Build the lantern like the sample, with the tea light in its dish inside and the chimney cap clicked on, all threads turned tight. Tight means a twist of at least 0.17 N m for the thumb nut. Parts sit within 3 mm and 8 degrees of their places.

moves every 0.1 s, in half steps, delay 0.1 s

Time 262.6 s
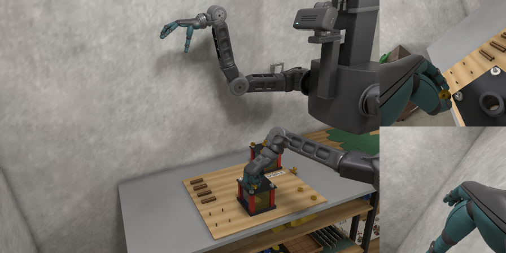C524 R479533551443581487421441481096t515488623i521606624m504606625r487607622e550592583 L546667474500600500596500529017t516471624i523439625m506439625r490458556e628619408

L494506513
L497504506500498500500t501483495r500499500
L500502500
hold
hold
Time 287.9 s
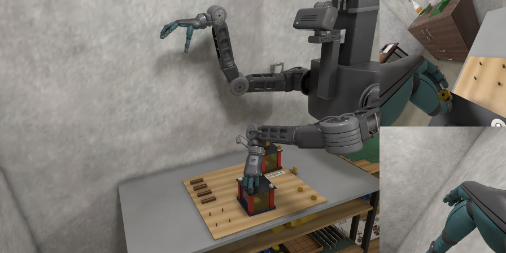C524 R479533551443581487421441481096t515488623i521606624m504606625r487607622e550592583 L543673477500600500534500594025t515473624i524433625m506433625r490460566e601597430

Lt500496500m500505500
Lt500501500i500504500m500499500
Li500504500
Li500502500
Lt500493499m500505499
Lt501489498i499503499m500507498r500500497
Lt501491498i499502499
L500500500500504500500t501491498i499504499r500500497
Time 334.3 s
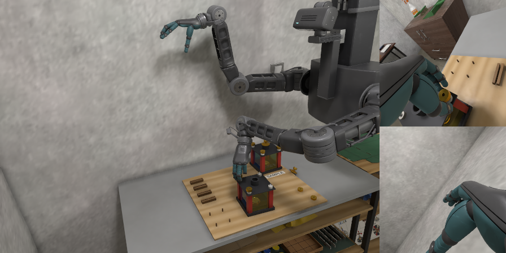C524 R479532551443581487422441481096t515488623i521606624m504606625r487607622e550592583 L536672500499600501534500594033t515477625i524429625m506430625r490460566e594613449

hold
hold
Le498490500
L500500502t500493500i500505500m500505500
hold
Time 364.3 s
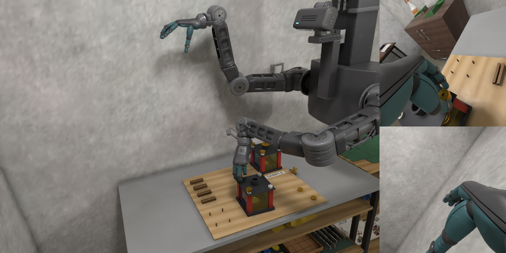C524 R479533551443581487421441481096t515488623i521606624m504606625r487607622e550592583 L536673500499600501534500594022t515472624i524435625m506435626r490460566e595617449

Lt500498500i499501500m500502499
Lt500491498i499503499m500505498r500500498
Lt501488496i499505498m500507497r500500497
Li499506498
L500500502500508500500t501488496i499507498m500508497r500500497
L500500500500544500500r500500497
L500500500500582500500e519472434
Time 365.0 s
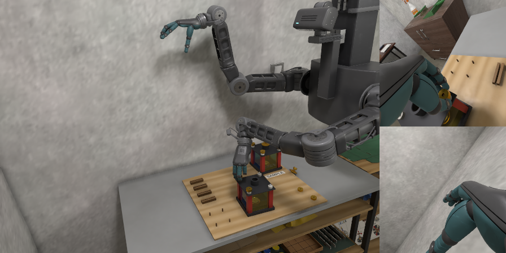C524 R479533551443581487421441481096t515488623i521606624m504606625r487607622e550592583 L536673500499600501536500593017t516469624i524438625m506436625r490460563e595617449

L502500500498602500500t501488497i499507498m500509497r500499497
L502500500498606500500m500508498
L500500498500608500500m500507498r500499497e543474419
L502500498500608500500r500499497
L500500498500606500500t500486496m500507497e545472433
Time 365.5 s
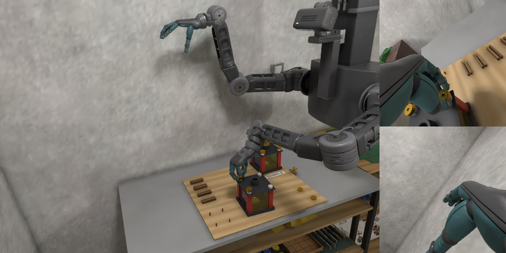C524 R479533551443581487421441481096t515488623i521606624m504606625r487607622e550592583 L536673500500600499594500533017t516470624i524439625m506437626r490459558e603610429

L500502498502604500500t500485496i498507498m500508497r500499499e537466448
L500502498502592500500t500483495i498508498r500499499e522462469
L500502498500576500500t500482494i498509497m500509496
L498502498500568500500
L498502498500566500500t500485496i499508498m500508497
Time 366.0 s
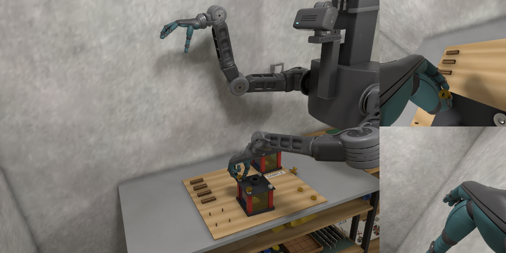C524 R479533551443581487421441481096t515488623i521606624m504606625r487607622e550592583 L536673500499600499586501450017t516469624i524438626m506437626r490457556e611602418

L496500498500564500500t500484495i499508498m499509497
L496500498500562500500t500483494i499509497m499509496
L496500499500568500500e494560515
L496500499498578500500e490588531
L496500498498586500500
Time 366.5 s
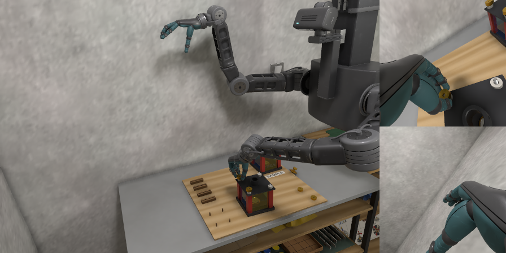C524 R479533551443581487421441481096t515488623i521606624m504606625r487607622e550592583 L536673500499600500544501410016t517470624i524439625m506438625r490457556e610606419

L496500498498594500500
L496500499498602500500
L496500499498606500500
L496500501498608500500t498483495m500508497e441486609
L496500501498608500500e447474616
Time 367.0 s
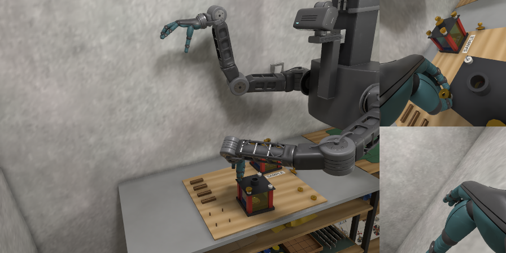C524 R479533551443581487421441481096t515488623i521606624m504606625r487607622e550592583 L536673500498600501461500408016t517469624i525438625m506438625r490457556e601616436

L496500501498608500500
L498500502496608499500
L498500502496610501500t496485495m500509496
L498500502496610501500
L500500502496602499500t497489497i498508498m500507498
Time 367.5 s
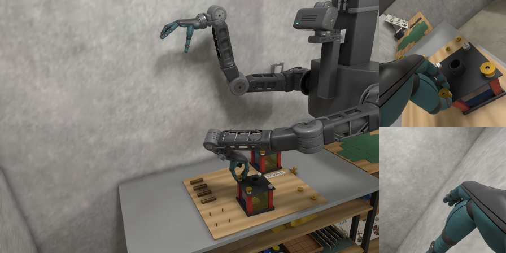C524 R479533551443581487421441481096t515488623i521606624m504606625r487607622e550592583 L536674500498600502402499481016t518468624i525437626m506437626r490457556e590611464

L500498502496564499500t499496499i499503499m500503499
Lt499501500i500498500m500499500
L500500502498502500500t498504500i501497500m500497500
L500500502498490500500t498505500i500495500m500495500
L500500500500458500500t497508500i500493500m501493500r500502504e499500490
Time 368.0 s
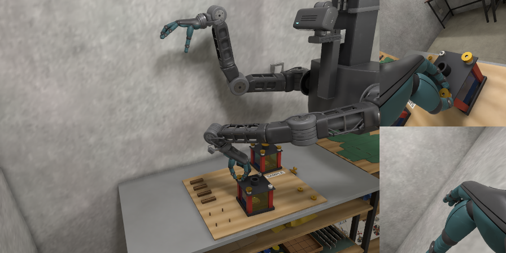C524 R479533551443581487421441481096t515488623i521606624m504606625r487607622e550592583 L536674500499600502404499527020t519470624i525435626m505435626r490457556e590610471

L500500498500422500500t497505500i499495499m501495499r500501505
L498498498500404500500r500501505
L500500500502406498500i499500500m500500499r500501506
L502500500502440498500m500501500r500501505
Lr500501504
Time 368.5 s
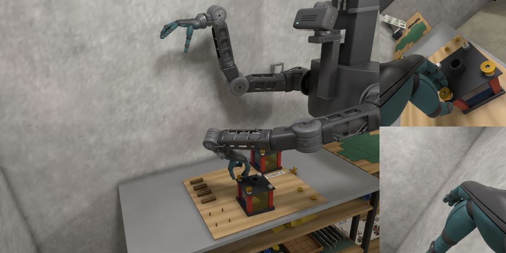C524 R479533551443581487421441481096t515488623i521606624m504606625r487607622e550592583 L535674500498600501406499465032t516476624i524429625m506429625r490459561e591612461

hold
L500500502500500500500r500500501
hold
hold
L500500498
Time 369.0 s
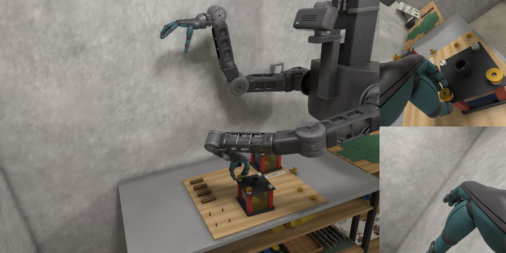C524 R479533551443581487421441481096t515488623i521606624m504606625r487607622e550592583 L536673500499600501410499456032t516476624i524429625m506430625r490460566e592613458

hold
L501500496
Lt499496500i500505500m500505500
hold
Lt500496500i500506500
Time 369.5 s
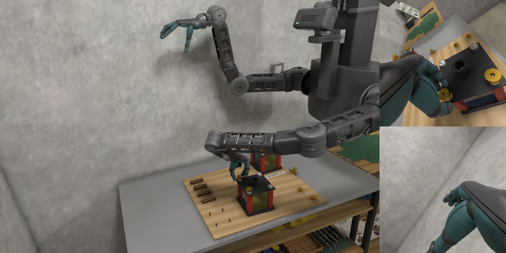C524 R479533551443581487421441481096t515488623i521606624m504606625r487607622e550592583 L536673499499600501410499456030t515476624i524430626m506431625r490459566e592613458

Lt500496500i500506500m500505500
Li500506500m500505500
Lt500497500i500500499m500499500
Lt500497499i499504499m500502499
Lt501486496i498509497m500507497r500500498
Lt502477492i498515496m499513495r500500497
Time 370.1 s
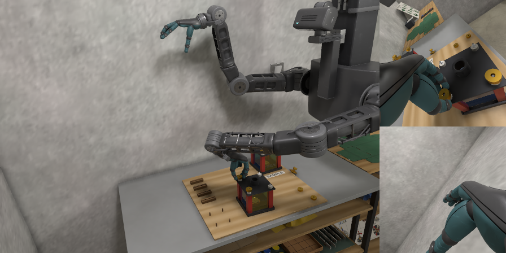C524 R479533551443581487421441481096t515488623i521606624m504606625r487607622e550592583 L536673500499600501410500456020t515471624i524435626m506435625r490459566e592613458

Lt503475490i498516494m499515493
L498500500500504500500t504474490i498516495m499514494r500500497
L498500500500530500500t504478492i497514496m500512495r500500497e492488531
L498498500500560502500t503483495i497511497m501509497
L498498502498574502500t502482494m501510496r500499497
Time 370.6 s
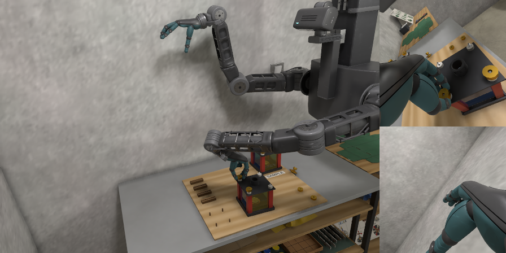C524 R479533551443581487421441481096t515488623i521606624m504606625r487607622e550592583 L536674500499600501405500469016t516468624i524438626m505438625r490459561e591613460

L500498500498576502500i498513495
L498498498498576502500t497479492i498515494m500510496r500499497
L499498496498572500500t496476491i498517494e497482520
L499498496498546500500t496475490m500511495r500499498
hold
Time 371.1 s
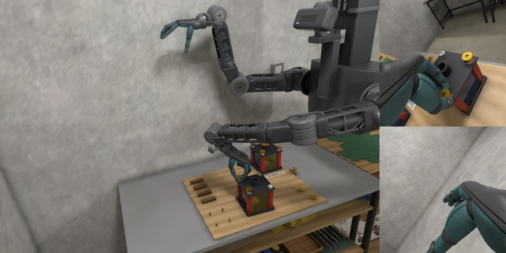C524 R479533552443581487421441481096t515488623i521606624m504606625r487607622e550592583 L536673500499600501406499533015t520469624i525437626m506439625r490458557e589609471

Lr500499499
hold
Lt496480493i497512496m500508497
Lt498493498i499504499m500503499
L498498498500498500500t500501500i500499500m500499500
L498498498500496500500t500503500i501497500m500497500
L498498498500488502500t500505500i500495500m500495500
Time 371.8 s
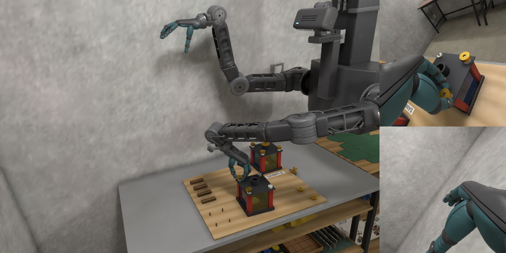C524 R479533551443581487421441481096t515488623i521606624m504606625r487607622e550592583 L536673500499600501407499536017t519470624i525437626m506438625r490457556e589608471

L496500498500454500500t497508500i500492499m500492500r500502504
L496500498502416500500t497505500i499494499m500492499r500501505
L498502500502394498500t497503500i499497500m500495500r500501505
L500500498502396498500t498500500i499500500m500499500r500501506e512518423
L502500498502434498500
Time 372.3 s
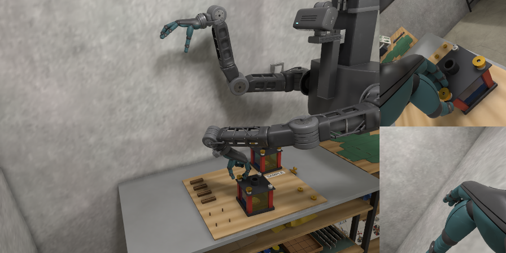C524 R479533551443581487421441481096t515488623i521606624m504606625r487607622e550592583 L535673500498600501401499485033t517477624i525429625m506428625r490458561e590611466

Lr500501504
L499500504500496500500t499500500m500501500
L499500504
hold
hold
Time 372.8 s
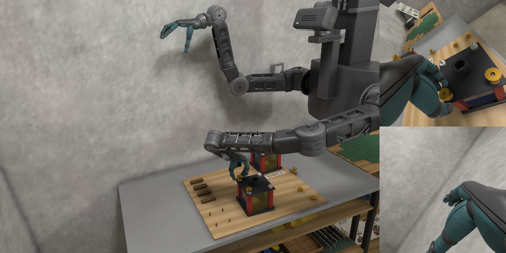C524 R479533551443581487421441481096t515488623i521606624m504606625r487607622e550592583 L535673500499600501410499456032t515477624i524429625m506429625r490460566e592613459

hold
L502500500
Lt500496500i500504500m500504500
hold
Lt500496500i500505500m500504500
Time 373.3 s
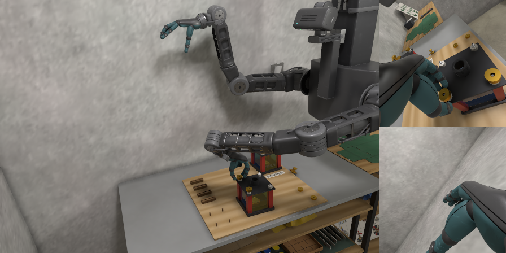C524 R479533551443581487421441481096t515488623i521606624m504606625r487607622e550592583 L536673499499600501410499457029t515475624i524431625m506431625r490460566e592613458

Lt500496500i500505500m500504500
Li500505500m500504500
Lt500497500i500502500m500504500
Lt500497500i499499500m500499500
Lt500496499i499503499m500502499
Lt501486496i498509498m500507497r500500498
